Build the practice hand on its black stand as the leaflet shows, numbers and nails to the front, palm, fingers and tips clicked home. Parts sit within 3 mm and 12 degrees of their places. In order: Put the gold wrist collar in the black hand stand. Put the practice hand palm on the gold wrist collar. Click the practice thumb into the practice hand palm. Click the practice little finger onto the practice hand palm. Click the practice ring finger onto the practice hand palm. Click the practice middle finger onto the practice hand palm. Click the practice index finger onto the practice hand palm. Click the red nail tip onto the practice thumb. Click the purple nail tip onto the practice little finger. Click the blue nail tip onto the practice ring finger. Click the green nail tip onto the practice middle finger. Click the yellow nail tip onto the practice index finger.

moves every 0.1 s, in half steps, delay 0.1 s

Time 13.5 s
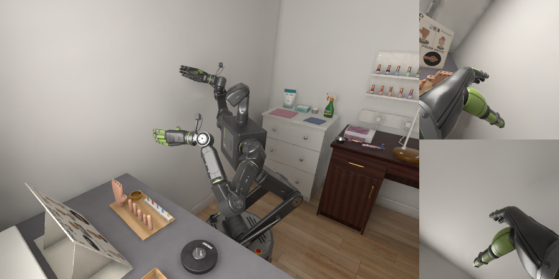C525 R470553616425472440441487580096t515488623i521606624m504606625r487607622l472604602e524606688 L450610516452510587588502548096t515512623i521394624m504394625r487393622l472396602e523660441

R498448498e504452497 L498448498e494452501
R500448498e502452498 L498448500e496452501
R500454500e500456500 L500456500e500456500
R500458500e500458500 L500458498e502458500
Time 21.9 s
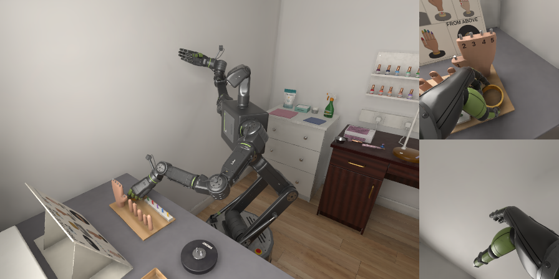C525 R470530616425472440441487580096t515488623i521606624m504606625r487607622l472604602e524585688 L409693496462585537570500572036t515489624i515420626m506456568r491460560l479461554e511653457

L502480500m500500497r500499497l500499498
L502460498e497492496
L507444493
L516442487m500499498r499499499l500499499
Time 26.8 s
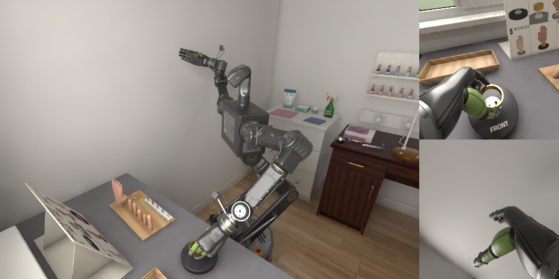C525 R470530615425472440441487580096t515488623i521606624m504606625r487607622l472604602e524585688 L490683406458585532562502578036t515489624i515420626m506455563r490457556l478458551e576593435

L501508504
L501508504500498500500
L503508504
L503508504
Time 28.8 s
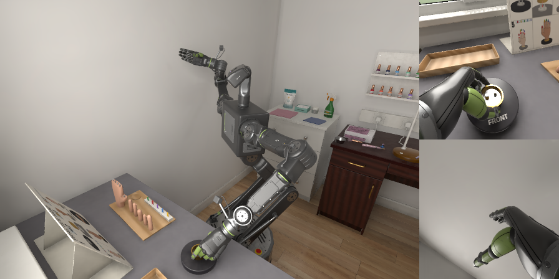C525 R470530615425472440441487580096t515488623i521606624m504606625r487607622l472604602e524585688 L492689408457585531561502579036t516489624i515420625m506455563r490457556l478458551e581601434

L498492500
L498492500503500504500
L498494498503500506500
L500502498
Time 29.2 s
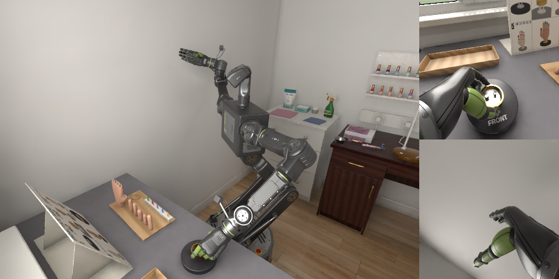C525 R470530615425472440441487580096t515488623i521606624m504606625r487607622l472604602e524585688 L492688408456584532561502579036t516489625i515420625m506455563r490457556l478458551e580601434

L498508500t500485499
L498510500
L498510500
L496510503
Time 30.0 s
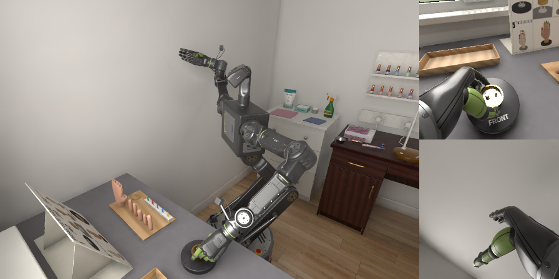C525 R470530615425472440441487580096t515488623i521606624m504606625r487607622l472604602e524585688 L492690407455584532561502579036t516489625i515420625m506455563r490457556l478458551e581603434

hold
hold
Lt500488499i501512499
Lt500495500i500505500
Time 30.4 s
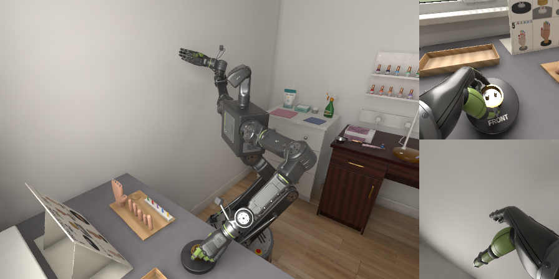C525 R470530615425472440441487580096t515488623i521606624m504606625r487607622l472604602e524585688 L492690407455584532561502579036t515489624i515420625m506455563r490457556l478458551e581603434

Lt500501500i500499500
Lt500503500i500497500
Lt500505500i500495500
Lt500505500i500493500m500501505r500501502l500501501
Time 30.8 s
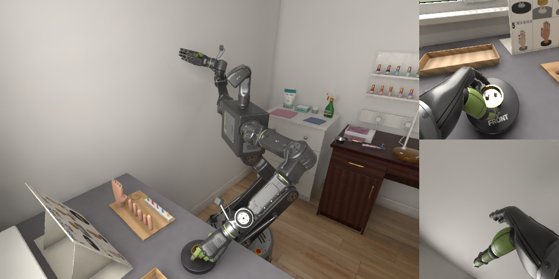C525 R470530615425472440441487580096t515488623i521606624m504606625r487607622l472604602e524585688 L492690407455584532561502579041t515492624i515417626m506455563r490457556l478458551e581603434

Lt500503500i500495500m500502507r500502506l501502505
Lt501500500i500498500m500502508r500502504l500502504
L498496502t501500500i500499500m500500506r500501507l501501506
L498478502m500499504r500501505l500501504
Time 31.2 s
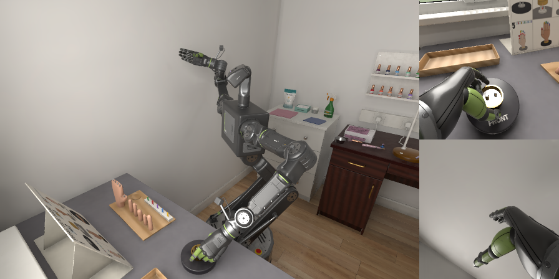C525 R470530615425472440441487580096t515488623i521606624m504606625r487607622l472604602e524585688 L492690407455584532561502579045t515494624i515412626m506457570r490459560l478460555e581603434

L494458503t500501500m500499503r500501505l501501504
L479450518496500503500r500500502l500500502
L459452533493496505500t499500500r500500501
L443460546491494506500t499496500i500503500e526548499
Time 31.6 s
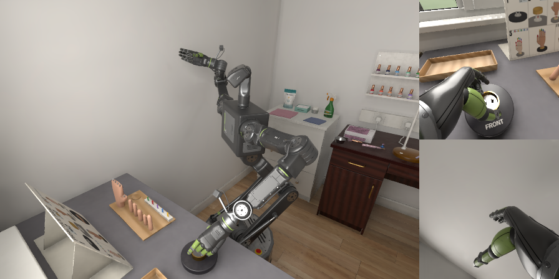C525 R470530615425472440441487580096t515488623i521606624m504606625r487607622l472604602e524585688 L489681410454583530560505580046t516495624i515412626m506456574r490460566l479461559e581598435

L431466557489494506500t500492500i501507500m500500497r500500498l500500498e505552493
L422468562485492509500t500498500i500502500m500501500r499500500l501500500e480548487
L418468565486490511500t500503500i500497500m500500501r500500501
L416466565486492511500t500504500
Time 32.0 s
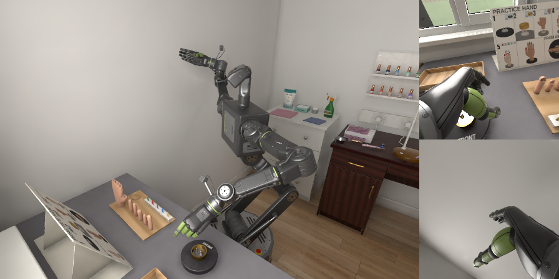C525 R470530615425472440441487580096t515488623i521606624m504606625r487607622l472604602e524585688 L473674421448583519555515582039t515490625i515416626m506457573r490460565l479461558e583608434

L416466565487494508500l500500501
L418470565491494506500t500501500
L418472565495498505500
L416472563t500497500i500502500r500500499
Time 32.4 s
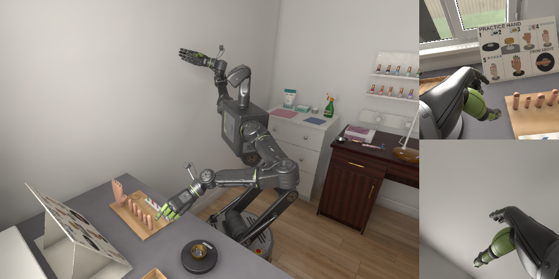C525 R470530615425472440441487580096t515488623i521606624m504606625r487607622l472604602e524585688 L452666437442581510550526583045t515494625i515412626m506456574r490460566l479461560e565622430

L416470563500502500500t500492500i500507500m500500498r500500498l500500498
L418472563504506497500t500498500i500502500m500500499r500500499l500500499e408524508
L417474561507510495500t500502500i500499500m500500501l500500501e409516514
L415474561511512492500i500496500m500500501r500500501l500500501e408512520
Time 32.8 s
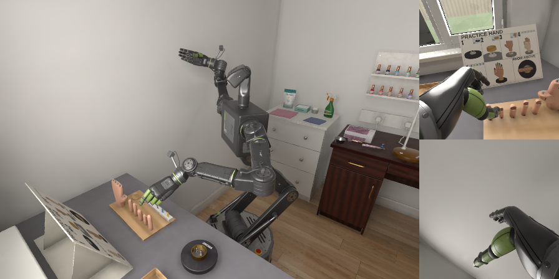C525 R470530615425472440441487580096t515488623i521606624m504606625r487607622l472604602e524585688 L436661449443581513553524581039t515490625i515416626m506456573r490460565l479461558e549627431

L415476561515514491500t500503500
L415476561517516491500
L415474559517516491500
L419476557515516491500
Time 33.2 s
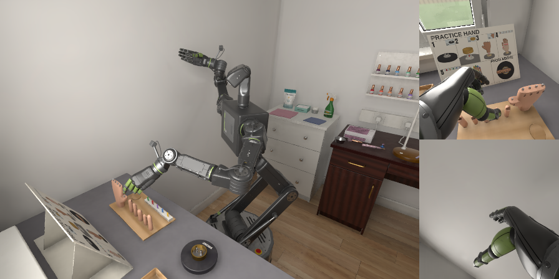C525 R470530615425472440441487580096t515488623i521606624m504606625r487607622l472604602e524584688 L415656464452583530564509576044t515493625i515413626m506456574r490460566l478461560e524629438

L424482556515514491500
L441494545511510494500
L464510529
L486516513502500500500
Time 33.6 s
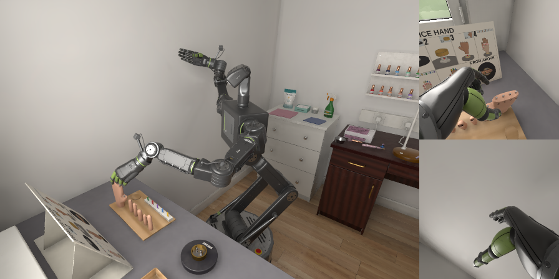C525 R469530616425472440441487580096t515488623i521606624m504606625r487607622l472604602e524584688 L402655474459582540570500571044t515493625i515413626m506456574r490460566l478461560e510628446

L497510505
hold
L502500500
hold
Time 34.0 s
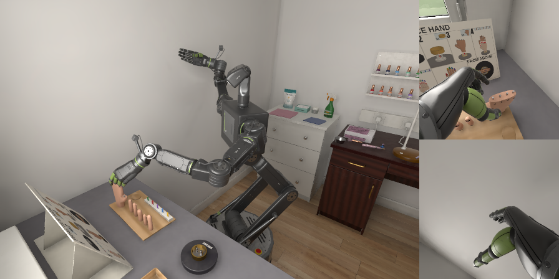C525 R470530615425472440441487580096t515488623i521606624m504606625r487607622l472604602e524584688 L401656475459582540570500572044t515493625i515413626m506456574r490460566l478461560e510629447

hold
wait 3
L506496497
hold
L504498497
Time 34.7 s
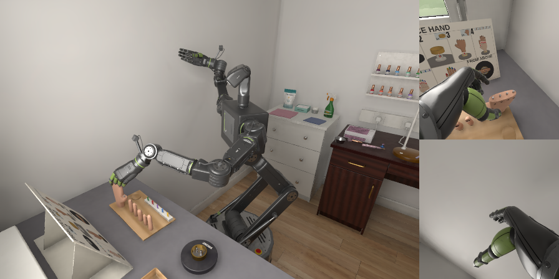C525 R470530615425472440441487580096t515488623i521606624m504606625r487607622l472604602e524584688 L401656475459582540570500572044t515493625i515413626m506456574r490460566l478461560e510629447

hold
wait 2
Lt500502500i500498500m500500502
Lt500507500i502493500m499500516r500503508l500500502
Lt500512500i504489500m498483538r499495533l502503519
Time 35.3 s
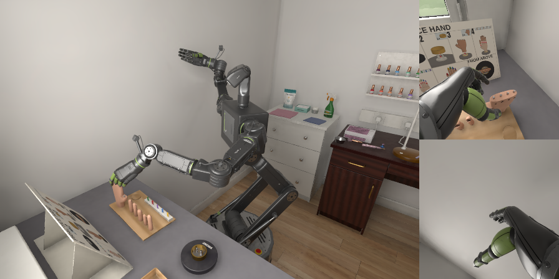C525 R470530615425472440441487580096t515488623i521606624m504606625r487607622l472604602e524584688 L402656474459582540570500572047t515495625i515410626m506457578r490461567l478461560e510629447

Lt500515499i505484499m498449547r497461554l498483543
Li504489499m499444535r499441547l493448544
Lt500507498m500459513r500440523l490436524
Li501498500m500481500r498470503l495456503
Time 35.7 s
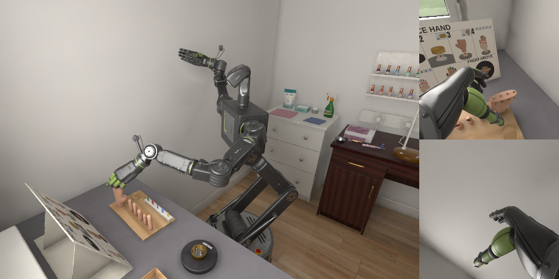C525 R470530615425472440441487580096t515488623i521606624m504606625r487607622l472604602e524584688 L402656474459582540570500572096t515510624i521395624m504404626r489409624l473418609e510629447

Lm500490499r499485498l500479494
Lr499493498l501492496
hold
Ll500497498
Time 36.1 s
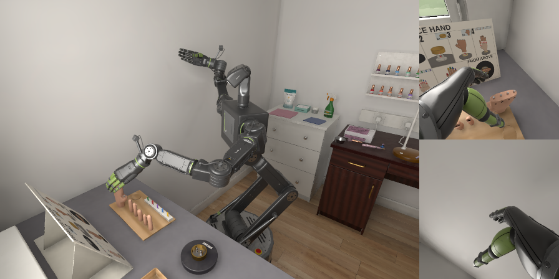C525 R470530615425472440441487580096t515488623i521606624m504606625r487607622l472604602e524584688 L402656474459582540570500572096t515512623i521394624m504394625r488394622l472398603e510629447

Ll500499500
Lt500498501i500501501m500501500r500502500
L491504508t500489502i500509501m500512500r500513500l500508505
L477516520t500488502i500510502
L469526530t500485501i500513501m500511500r500512500
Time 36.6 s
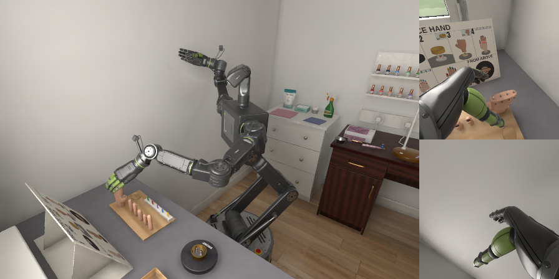C525 R470530615425472440441487580096t515488623i521606624m504606625r487607622l472604602e524584688 L401657475459582540570500572096t515509624i521397625m504397626r488397621l472397603e509629447

L467532530498500500500t500489500i500511500m500512500r500512500l501507503
L475534523t500490500i500509500m500512500r500513500l501507503
L488536512t500489500i500509500m500512500r500512500l501508502
L498536500500498500500t500489500i500510500m500511500r500506500l500511501
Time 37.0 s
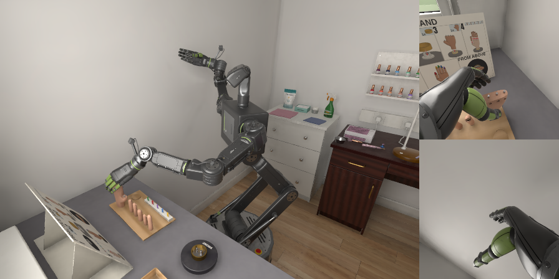C525 R469530616425472440441487580096t515488623i521606624m504606625r487607622l472604602e524584688 L394665481459582540570500571063t515492625i521413626m504415626r488416621l473409608e503633454

L502532498i500509500m500505500r500505500l500511500
L502522498t500498500i500504500m500504500r500504500l500504500
Lt500502500i500501500l500504500
Lt500494499i500505499m500504499l500502500
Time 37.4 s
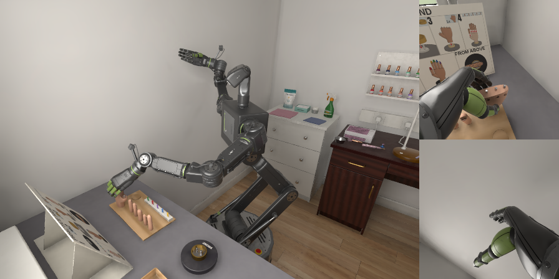C525 R470530615425472440441487580096t515488623i521606624m504606625r487607622l472604602e524584688 L393671481459582540570500572046t515483625i521422626m504423626r488423621l473419609e503635455

Lt500500499i500502500m500501500r500502500l500504500
Lt501490498i500507499m500503499r500506500l500507500
L502498500t500496500i500505500m500505500r500505500l500505500
Lt500497501i500506500r500505500l500505500
